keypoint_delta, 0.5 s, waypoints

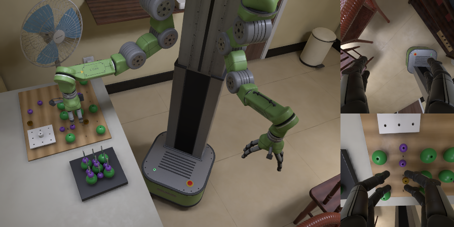R -354 1071 914, 1 100 0, -39 0 92, 30, tips 18 -23 147, 18 23 146, -18 23 146, -18 -23 146. L 467 1005 688, 0 100 0, -93 0 37, 126, tips 18 74 147, 18 -74 147, -18 -74 147, -18 74 147. Base. Camera 1993, 6 74 67, 100 -8 0

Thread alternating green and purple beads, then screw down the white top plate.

R489524515500500502497499501t500500500i500500500m500499500r500500500 L500500500 B500500500
